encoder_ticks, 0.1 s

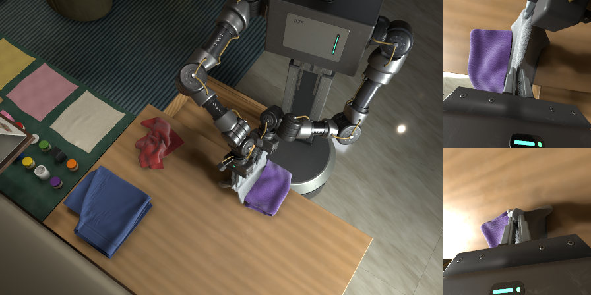R joints 82 16 -114 89 -53 -27 -4, 588 -111 928, 38 7 -92, -25 -95 -17, 8. L joints 28 -3 -57 96 -45 -95 85, 466 -72 927, 53 -6 -85, -26 -96 -9, 8. Torso joints 878. Base. Camera 1184 118 2482, -41 -20 -89, -38 92 -3
2984,2231,756,3064,1445,1742,2003,8,2368,2010,1402,3135,1541,970,3020,8,878,0,0,2048

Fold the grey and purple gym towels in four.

2984,2241,775,3071,1493,1749,1965,3,2354,2017,1436,3167,1536,922,2996,4,878,0,0,2048
